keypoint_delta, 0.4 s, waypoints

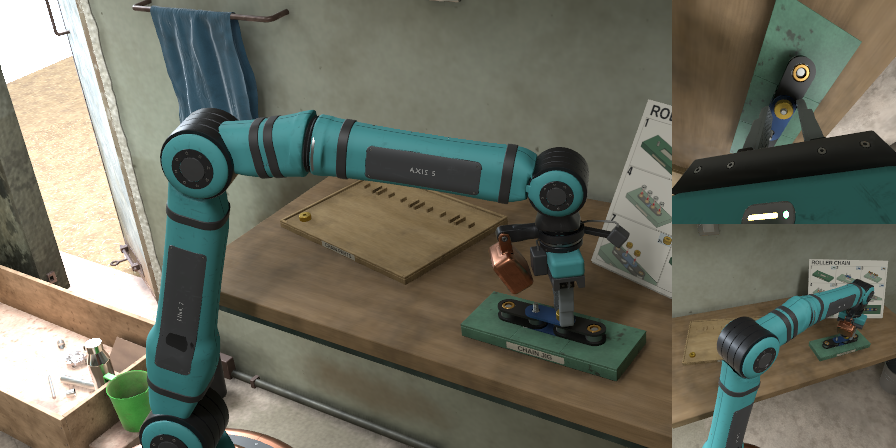R 231 884 1299, 0 100 0, 0 0 -100, 35. Camera 1809, -7 46 88, 99 14 0

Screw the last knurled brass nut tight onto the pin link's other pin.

R497481504500501500501501500
